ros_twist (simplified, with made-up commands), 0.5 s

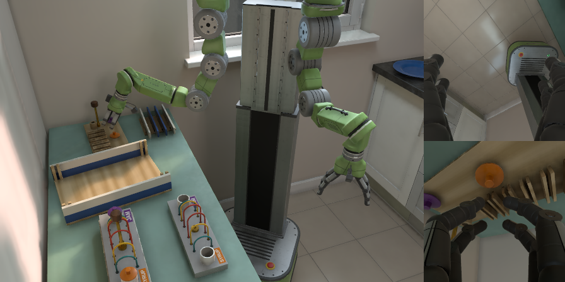R 188 -657 85, 13 -44 -89, 96 28 1, 22, tips 18 -19 147, 18 19 147, -18 19 147, -18 -19 146. L 370 377 127, 0 0 -100, 0 -100 0, 126, tips 18 74 147, 18 -74 147, -18 -74 147, -18 74 147. Base. Camera 1428 335 974, -78 -31 -55, -36 93 -1

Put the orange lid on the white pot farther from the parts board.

right_twist: {linear: {x: -0.012, y: -0.007, z: -0.022}, angular: {x: -0.02, y: 0.01, z: -0.02}}
right_gripper: {position: 0.022}
right_thumb: {thumb_x: 0.000, thumb_y: 0.000, thumb_z: 0.000}
right_index: {index_x: 0.000, index_y: 0.000, index_z: 0.000}
right_middle: {middle_x: 0.000, middle_y: 0.000, middle_z: 0.000}
right_ring: {ring_x: 0.000, ring_y: 0.000, ring_z: 0.000}
left_twist: {linear: {x: 0.000, y: 0.000, z: 0.000}, angular: {x: 0.00, y: 0.00, z: 0.00}}
left_gripper: {position: 0.126}
left_thumb: {thumb_x: 0.000, thumb_y: 0.000, thumb_z: 0.000}
left_index: {index_x: 0.000, index_y: 0.000, index_z: 0.000}
left_middle: {middle_x: 0.000, middle_y: 0.000, middle_z: 0.000}
left_ring: {ring_x: 0.000, ring_y: 0.000, ring_z: 0.000}
cmd_vel: {linear: {x: 0.000, y: 0.000}, angular: {z: 0.000}}
